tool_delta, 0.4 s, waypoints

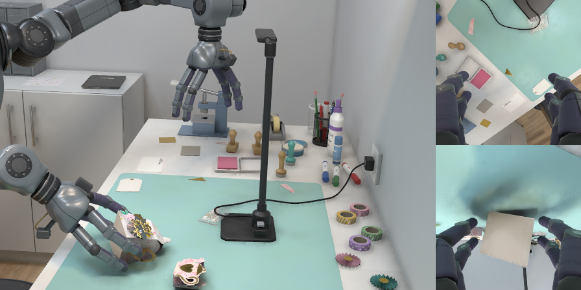R -177 582 1090, 75 64 17, -22 0 98, 119, tips 22 -70 176, 22 69 176, -22 71 176, -22 -75 176. L -15 410 1499, 0 100 0, -76 0 -65, 151, tips 22 88 176, 22 -88 176, -22 -88 176, -22 88 176. Camera 623, 1 32 95, 100 -3 0

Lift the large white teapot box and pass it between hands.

R505511493495501496501t500500500i500500500m500499500r500505500 L500500500
